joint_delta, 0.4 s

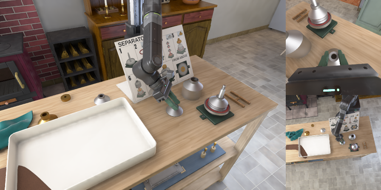R joints 29 64 63 57 53 72, 674 -216 40, 52 48 -71, 67 -74 0, 31. Torso joints 536. Base. Camera 1106 -614 574, -68 36 -64, 47 88 0

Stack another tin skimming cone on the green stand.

R493467523505481527494 B500500500
